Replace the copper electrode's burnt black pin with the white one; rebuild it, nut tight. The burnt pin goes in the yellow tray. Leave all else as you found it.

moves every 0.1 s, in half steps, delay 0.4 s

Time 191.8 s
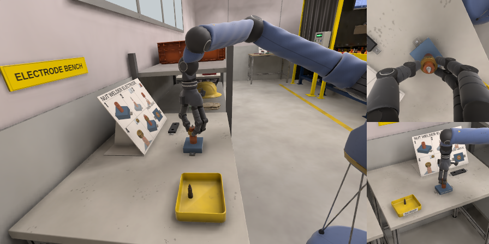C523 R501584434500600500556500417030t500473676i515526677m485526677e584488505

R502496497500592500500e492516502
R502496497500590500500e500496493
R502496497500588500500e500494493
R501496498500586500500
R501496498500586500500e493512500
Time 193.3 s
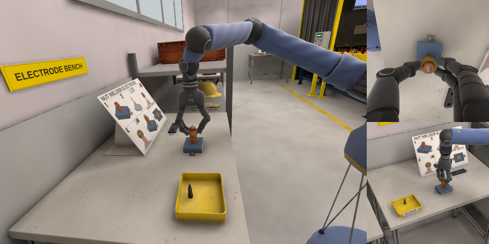C523 R502584433500600500401500512030t500473676i515526677m485525677e583490505

hold
R501496498500496500500t500519493i500485495m500486496e502496497
R500496500500492500500t500508498i500494499m500494499e504488493
R500496500500490500500t500499500i500501500m500501500
R500498500500484500500t500498500i500502500m500502500
R502498501501452503500t500498500i500503500m500503500
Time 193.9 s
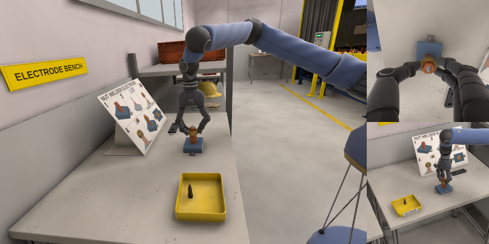C523 R502584433500600500401500512030t500473676i515526677m485525677e583490505

R503498499501418503500t500497500i500504500m500504500e506484494
R501496498500404500500t500495499i500507500m500507500
R502496497500402500500t500495500i500507500e505478484
R502500497500404500500t500497500i500504500
R501498498502404501500e508480486
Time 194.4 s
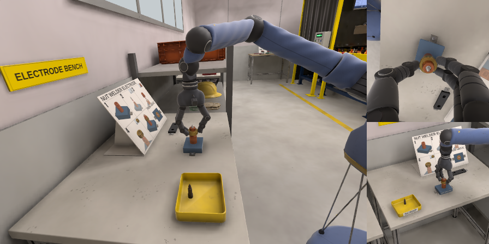C523 R502585434500600500401500484037t500469677i515529678m485528678e584488504

R501498498500402500500
R501496498500402500500e509478484
R501498498499402502500
R502498497499402502500e508476482
R501498498502404501500
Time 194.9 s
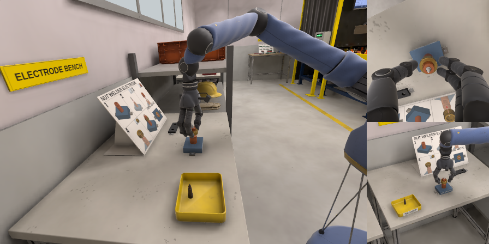C523 R502585434500600500455500411048t500464676i515535678m485534678e587481501

R502498497502404501500
R500498496499402502500e509476477
R499498497500400500500
R501496498502400501500
R503498495499398502500e511474474
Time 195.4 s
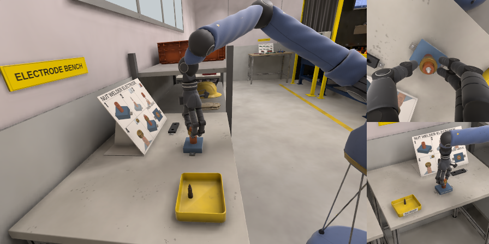C523 R502585434500600500545500411048t500464676i515535678m485534678e590473496

R502498497499398502500
R502498497499398502500
R502498497500398500500e511474465
R501498498502400501500
R502498497501404503500
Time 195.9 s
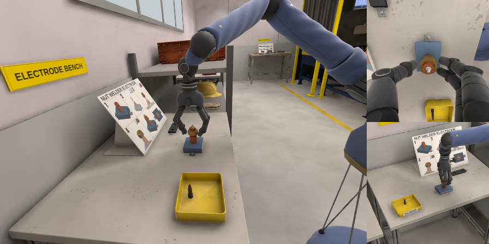C523 R501585434500600500599500487048t500464676i515535678m485534678e594465489

R504498498499408502500e505492484
R504498498500408500500e498502496
R501496498500408500500e495506501
R501496498500406500500e495506501
R504498498500406500500e495506501
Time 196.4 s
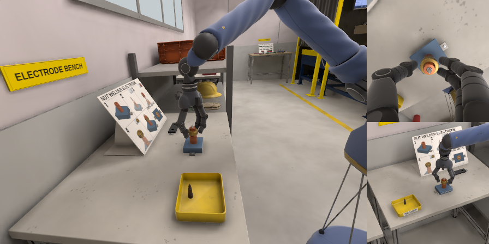C523 R501585433500600500568500573048t500464676i515535678m485534678e598457479

R504498498500408500500e495506501
R504498498500408500500e495506501
R504498498500422500500e495506501
R501498498500458500500
R501496498
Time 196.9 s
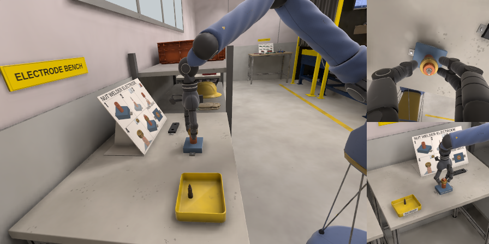C523 R502585433500600500485500599048t500464676i515535678m485534678e599456479

hold
hold
R501498498500504500500t500506500i500494500m500494500e490512510
R501498498500508500500t500512500i500489500m500489500e488516516
R503498499502508501500i500489500m500489500e491514511
R504498498502514501500t500502499i500499500m500499500e492512507
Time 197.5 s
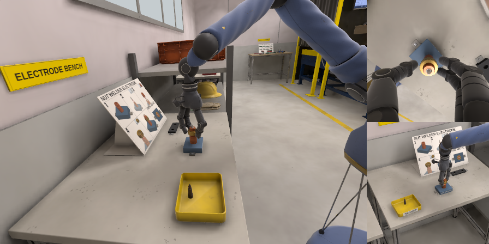C523 R502585433500600500443500582048t500464676i515535678m485534678e599456479

R502498497500548500500t500509496i500496498m500493497
R501498498500584500500t500514494i500492497m500489496
R500498500500600500500t500515494i500489496m500486495
R501496498500602500500t500517494i500488496m500485495
R503494499500602500500t500518493i500487496m500484495
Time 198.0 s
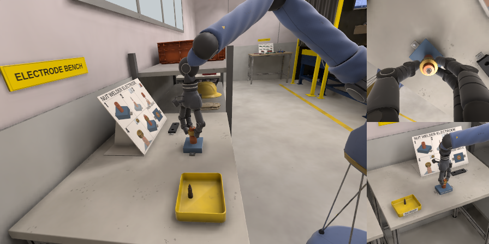C523 R502585433500600500450500587034t500471677i515527678m485528679e598458482

R503496499500602500500e481534521
R503494499500602500500t500521493i500485496m500482495
R503494499501602498500
R503494499499602497500
R504496498500600500500e483532518
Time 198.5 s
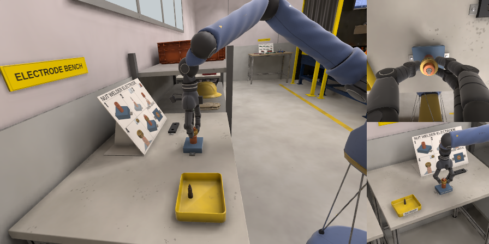C523 R501586433500600500537500593031t500473675i515526677m485527677e593467491

R504496498500598500500
R504494498500598500500
R504494498501598498500e484530512
R504496498501598498500
R502496497500598500500
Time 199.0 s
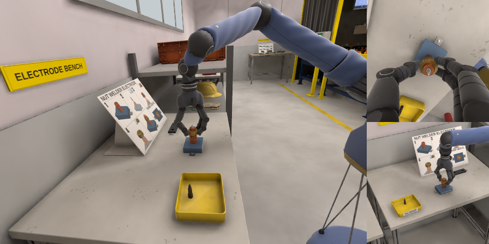C523 R501586434500600500598500522030t500473676i515525677m485527678e589475497

R502494497500598500500e488528509
R503494499498598499500
R502494497498596499500
R501494498500596500500e488524505
R502494497500594500500
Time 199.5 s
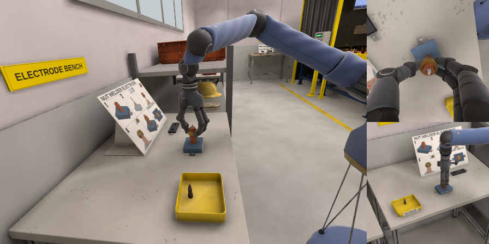C523 R501586434500600500575501434030t500473676i515525677m485527678e586483502

R502494497500590500500e493512500
R499496497500586500500e495506497
R499496497500584500500e498500496
R499494497500584500500e501492494
R499496497500584500500
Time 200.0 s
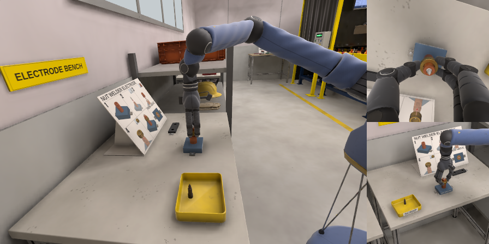C523 R502586434500600500492500400030t500474676i515526678m485527678e584489505

R498496499500584500500e494516503
R498496499500584500500e499500497
R498496499500584500500e503492495
R500496500500564500500
R499494502499530502500
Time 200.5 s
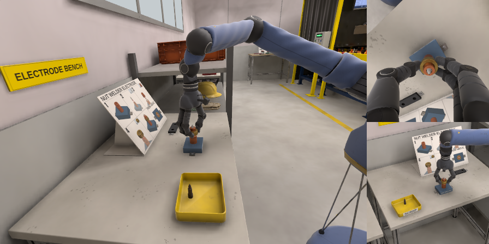C523 R502586433500600500422500438030t500473676i515526678m485527678e583489505

hold
hold
R501496498500500500500
hold
hold
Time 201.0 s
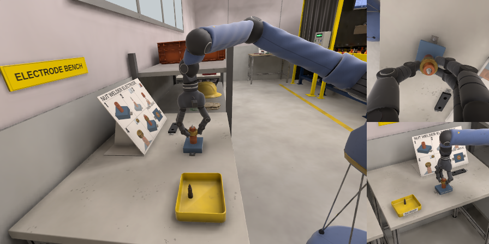C523 R502586433500600500400500494030t500473676i515525678m485526678e583489505

R503496499
hold
R501496498500500500500
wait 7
R500496500502496501500t500512496i500492498m500490497e499496495
R500496500502492501500t500501500i500499500m500499500e503488490
R500496500502492501500t500499500i500501500m500501500e502490492
R500496500500486500500t500498500i500503500m500503500e500496496
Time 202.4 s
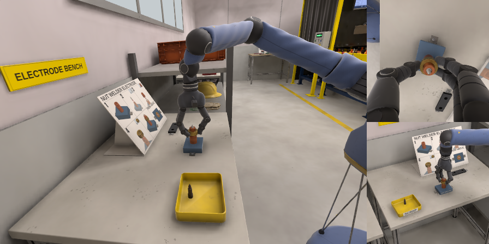C523 R502586433500600499400500495030t500473676i515525678m485527678e583489505

R500496500500454500500t500497500i500504500m500504500
R500498500500422500500t500494500i500507500m500507500
R501496498500408500500t500494500m500505500e507480488
R501496498501404503500
R502496497501402503500t500499500e508478486
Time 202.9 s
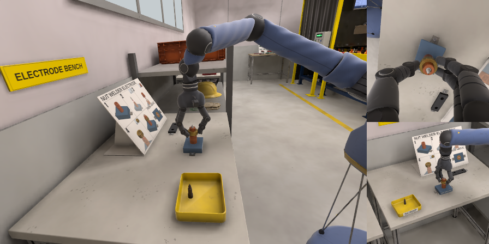C523 R502586433500600500402500482036t500470677i515528678m485528678e584487503

R503498499500402500500
R501496498500402500500e508476482
R502498497500402500500
R502496497502402501500e509474477
R499496497501402503500
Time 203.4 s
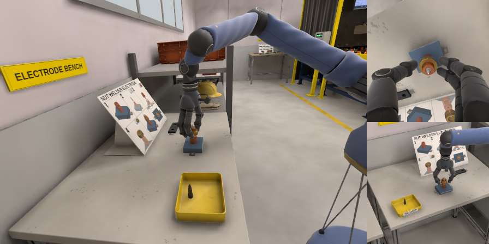C523 R502586434500600500452500412048t500464677i515534678m485534678e587481501

R499498497500402500500e509476477
R501498498500402500500
R502498497500400500500e511474474
R502496497499398502500
R502496497499398502500e512472468
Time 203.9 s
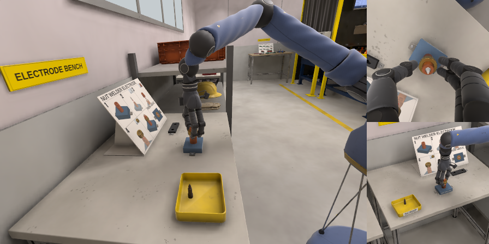C523 R501586434500600500543500410048t500464677i515534678m485534678e590473496

R502496497501398503500
R503498495502398501500
R502498497500398500500
R500498496500400500500
R501496498499404502500
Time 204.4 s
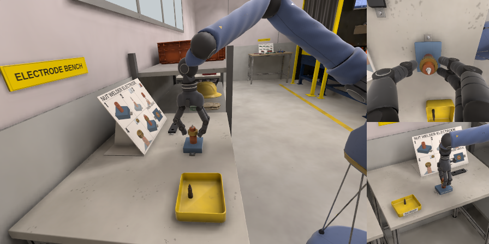C523 R501586434500600500599500485048t500464677i515534678m485534678e594464488

R504496498499406502500e501496491
R504496498499406502500e495506504
R503498499500406500500e494508503
R503498499500408500500e493506500
R502498497500408500500e495506501
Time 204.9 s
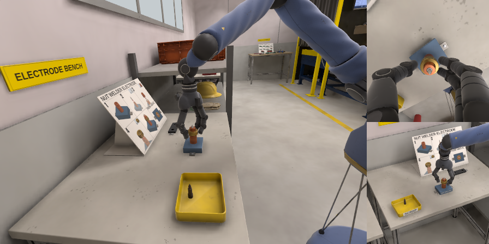C523 R501586433500600500569500572048t500464677i515534678m485534678e598457478

R502496497500406500500e495506501
R504496498500406500500e495506501
R503496499501418503500e495504501
R503498499501454503500
R502496497500486500500
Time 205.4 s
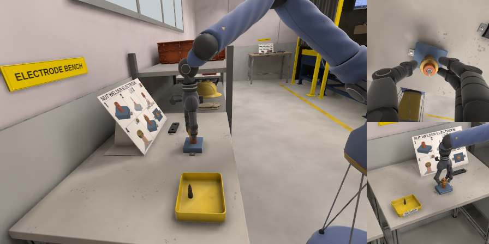C523 R502586433500600500486500599048t500464677i515534678m485534678e598457479

hold
R501498498
hold
Rt500502500i500499500m500498500
R501496498500504500500t500511500i500490500m500490500e492512507
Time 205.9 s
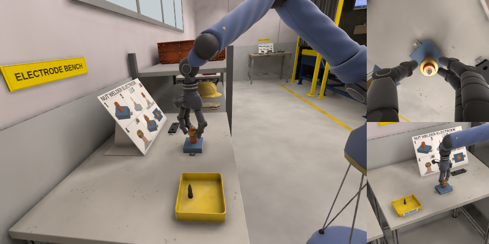C523 R502586433500600500441500581048t500464677i515534678m485534678e599456479

R501496498500506500500t500504499i500497499m500497499e487516514
R503498499500508500500t500501500i500499500m500499500e488516512
R504498498500510500500t500501500i500495500m500499500
R502498497500536500500t500500501i500496500m500501500
R502496497500574500500t500500499i500496500
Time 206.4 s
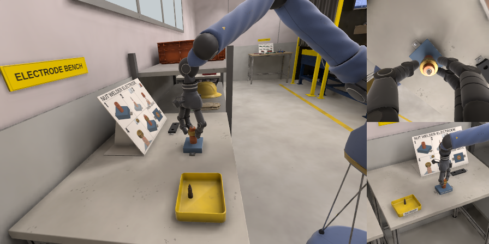C523 R502586433500600500443500582037t500470677i515530678m485529678e598457480

R501498498500596500500t500505498i500497499m500496499
R501496498501602498500t500514495i500491497m500488497
R503496499501604498500t500522493i500484495m500482495
R504496498500604500500t500522492i500483494m500482494
R504496498500602500500t500522492e480534523
